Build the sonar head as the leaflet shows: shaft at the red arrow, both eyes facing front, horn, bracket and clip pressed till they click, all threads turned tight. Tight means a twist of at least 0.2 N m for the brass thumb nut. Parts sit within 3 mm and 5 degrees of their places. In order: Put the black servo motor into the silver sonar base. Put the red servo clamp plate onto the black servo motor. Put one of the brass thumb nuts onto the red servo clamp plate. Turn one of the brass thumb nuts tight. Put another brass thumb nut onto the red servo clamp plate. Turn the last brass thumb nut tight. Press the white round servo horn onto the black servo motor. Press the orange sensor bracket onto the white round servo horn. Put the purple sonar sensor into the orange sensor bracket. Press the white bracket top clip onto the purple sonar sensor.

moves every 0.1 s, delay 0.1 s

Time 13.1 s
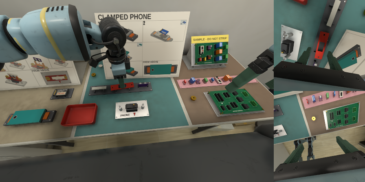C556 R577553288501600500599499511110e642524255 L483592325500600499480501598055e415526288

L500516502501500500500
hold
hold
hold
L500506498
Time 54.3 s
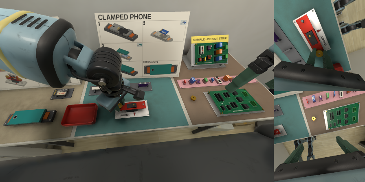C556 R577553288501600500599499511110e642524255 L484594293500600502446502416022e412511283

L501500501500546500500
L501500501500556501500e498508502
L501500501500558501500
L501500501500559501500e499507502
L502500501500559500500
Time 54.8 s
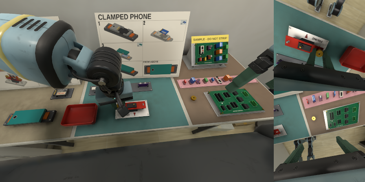C556 R577553288501600500599499511110e642524255 L484594292500600501401500487022e410514284

L502500501500558500500
L502500501500558500500e499505501
L502500501501558500500
L502500501501558500500
L502500501500558500500
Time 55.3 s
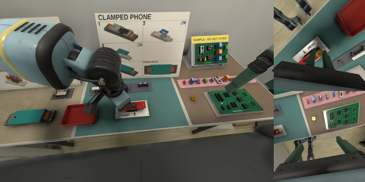C556 R577553288501600500599499511110e642524255 L484594292500600501441499581022e409518284

L502500501500558500500e501504501
L502500501501559500500
L502500501501559500500
L502500500500558501500e501506502
L502500500500559501500
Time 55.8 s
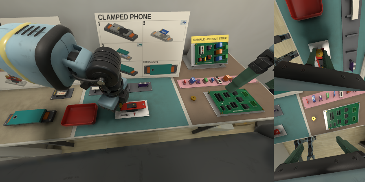C556 R577553288501600500599499511110e642524255 L484594293500600501544499590022e408521285

L502500500500559500500e501505501
L502500500500558500500
L502500500500558500500e500502500
L502500500500555501500
L501500500500535501500
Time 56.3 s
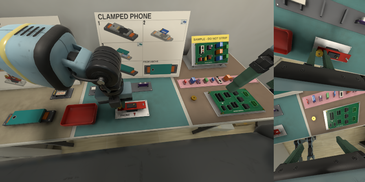C556 R577552288501600500599499511110e642524255 L484593292500600501600499505022e408522285

hold
L501500500500503500500
hold
L501500500500504500500
L501500500500519500500
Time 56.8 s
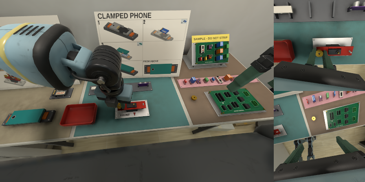C556 R577552288501600500599499511110e642524255 L484593292500600501599500485022e408523285

L501500500500535500500
L501500500500542501500
L501500500500543501500e502502501
L501500500500544501500
L501500500500542500500
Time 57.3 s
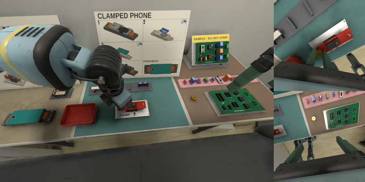C556 R577552288501600500599499511110e642524255 L484593292500600501570501428023e407525285

L500500500500526500500
L500500500500510500500
hold
hold
hold
R498511506500491500491 L500500500500501500515
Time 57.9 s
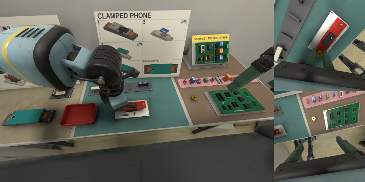C556 R577552288501600500599499511110e642524255 L484593292500600501545501411023e407526285

R496523513500482500473 L500498500e500494499
R494535519500473500500 L498486501500500500500
R493543524500465500473e497508511 L494475505500496500509
R492549527500460500500 L481475517500484500500
R491552529500459500478 L466483530500472500511
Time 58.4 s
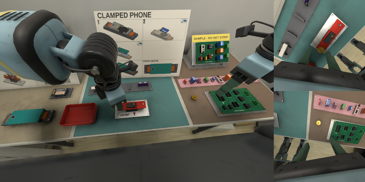C556 R574569297500600500583500555064e640528259 L482586294500600502550501413047e406522284

R491551527501462500500 L457493538499465500500
R493547523501468501497 L454499541499462500510
R496539514501479501500 L453502541499461500500
R499528506501491500500e498505505 L453503541500461500509e484502489
R500515502 L455503539500463500500
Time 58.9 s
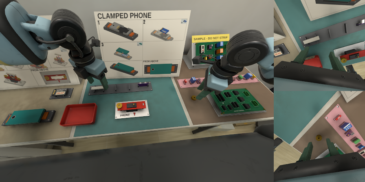C556 R571593308500600499542501591047e637534267 L458583315500600500593500464075e392522276

R500504500500500500500 L460503536500466500500
L471507526500476501503
L484511515500486501500
L494508507
R500500500 L498503502
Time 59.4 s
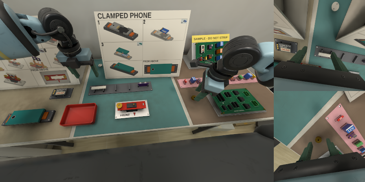C556 R571595308500600500541500591047e637535268 L442587330500600499599500510080e388525274

L500500500501500500500
hold
hold
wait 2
R499503500500484500500
R498508499500469500500
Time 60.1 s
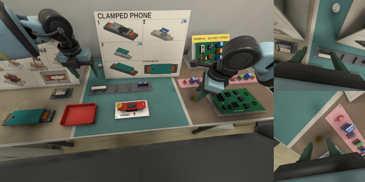C556 R571595308500600500541500591047e636535268 L442587330500600500599500510080e388525273

R498513499500465500500
R499515499500469500500
R499515500501481500500
R500514500501493500460
R500509500500499500460
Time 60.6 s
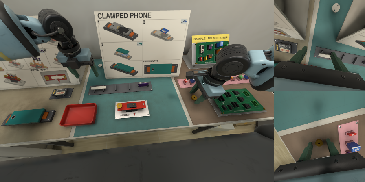C556 R570602308500600500490500600047e636537269 L442587330500600500599500510080e388525273

R500504501500501500462
R500504501
hold
hold
R500491501e501494499
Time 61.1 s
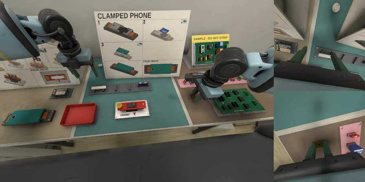C556 R570603308500600500489500599023e636538269 L442587330500600500599500510080e388525274

R499476501500500500500e501488499
R497461500500496500500
R493455497500490500500 L500500499
R481464495500474500500
R469479494499459500500
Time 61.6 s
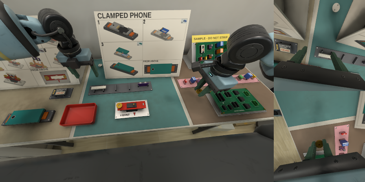C556 R568586307500600501478499597023e636532269 L442587330500600500599500510080e388525274

R463492493499451499500e479489527
R462498493500449500500e476490527
R463500493500449500500
R464500492500450500500
R463500492500449500500
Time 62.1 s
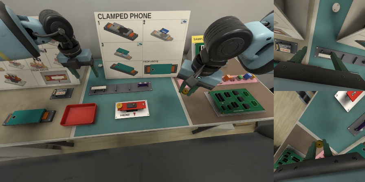C556 R548584303501600500408501540023e624528282 L442588330500600500599500510080e388525274

R462500493500449500500e470496524
R463500493500450500500e469495522
R463500493500449500500e468499521
R463500493500449500500e464501520
R463500493500449500500e465502518
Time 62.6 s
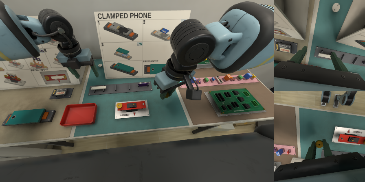C556 R528583299502600501415502447023e606527296 L442587330500600500599500510080e388525274

R463500492500449500500e464501516
R464501493500452501500e466501513
R472506494500462501500
R482510496501475500500
R492507498501488500500
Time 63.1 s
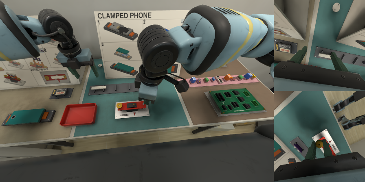C556 R510585295501600501482501402023e588528303 L442587330500600500599500510080e388525273

R498502500500496501500
hold
R500500500
R499501500
R498505499499500499500
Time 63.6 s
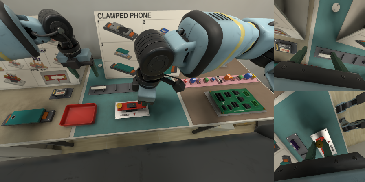C556 R509586295500600502489502401023e586529304 L442587330500600500599500510080e388525273

R497508498497500499500
R497506499
R499502500
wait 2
R500504500
R500507500
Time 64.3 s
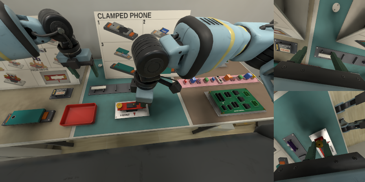C556 R508589294501600499489499401023e584531305 L442587330500600500599500510080e388525273

R500508500
R500507500
hold
hold
hold
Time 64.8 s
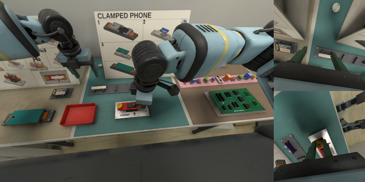C556 R508592294501600499489499401023e584533305 L442587330500600500599500510080e388525273

R500503500
R501505500501504500500
R501504501501524499500
R501504501500546499500e498498500
R501504501500557499500e500497500
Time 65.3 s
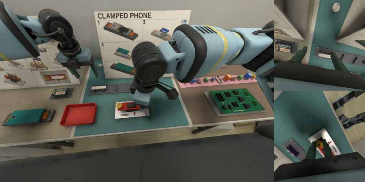C556 R508592294501600500465500406023e584534305 L442587330500600500599500510080e388525274

R501504501500559499500e500498500
R502504501500558499500e501500500
R502504501501559499500e501499500
R502504501501559499500e500499500
R502504501500558499500e501499500
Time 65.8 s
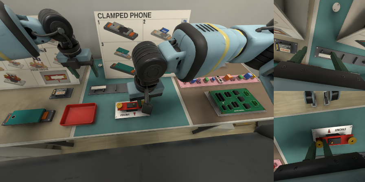C556 R508592294501600500401500488023e584532305 L442587330500600500599500510080e388525274

R502504500500559499500e501499500
R502504500500559499500e501499500
R502504500500559499500e500498500 Le500497500
R502504500500559499500e500499500
R502504500500559499500e500499500
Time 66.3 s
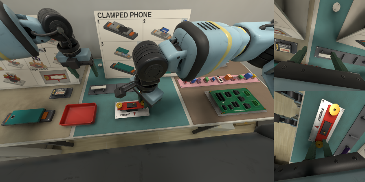C556 R508593294500600499444501583023e584530304 L442587330500600500599500510080e388525273

R502504500500559499500e500499500
R502504500500559499500e499497499
R501504500500559499500e499496500
R501504500499559499500e499497500
R501504499499559499500e498498500
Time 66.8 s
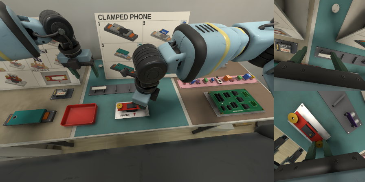C556 R508593294500600500548500588023e584529304 L442588330500600500599500510080e388524274

R501504500500559499500
R501504500500558499500
R500504500500559499500
R500504500500559499500e498496500 Le500501500
R500504500500559499500e498495500
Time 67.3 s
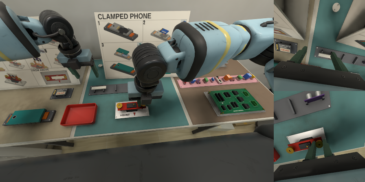C556 R508593294500600500600500498023e584528304 L442588330500600500599500510080e388525274

R500503500500559499500e498497500
R500503500500558500500
R500503501500555500500e498495499
R500503501500535499500
R500503500500513499500
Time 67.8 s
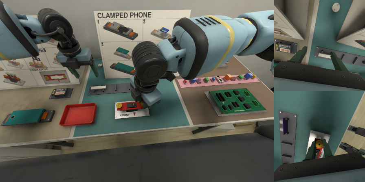C556 R508592294500600499550499413023e583523304 L442586329500600500599500510080e388524273

hold
hold
R500503500500500500510
R500503500500500500509
hold
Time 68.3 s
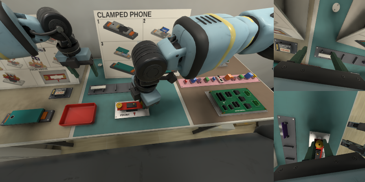C556 R508592294501600500546499411032e583523303 L442586329500600500599500510080e388524273

R500502500
R500502500500496500500
R501502500500477500500
R501501500500456500500
R500501500499446500500e500506501
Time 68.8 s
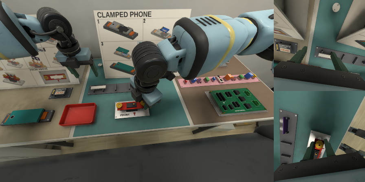C556 R508592294501600500565499424031e583523304 L442586329500600500599500510080e388524273

R500501500499443500500
R500501499500443500500e500504501
R500500499500443500500
R499500499499444500500
R500500500499444500500e500503501
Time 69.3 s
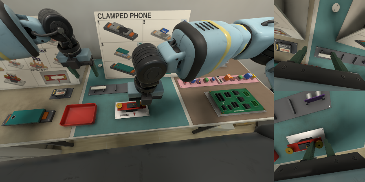C556 R508593294501600500598499520032e584527304 L442587330500600500599500510080e388524273

R500500500499444500500
R500500500500444500500
R500500501500444501500e501503500
R501500500499444500500
R500499500500444500500
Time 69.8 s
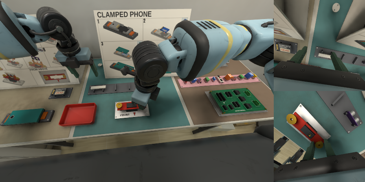C556 R508592294501600499531501595032e584528304 L442586329500600500599500510080e388524273

R500499500500444500500e499502500
R500499500500444500500 Le501500501
R500500500499444500500e500503501
R501501499499444500500 Le500502500
R500498500500444501500
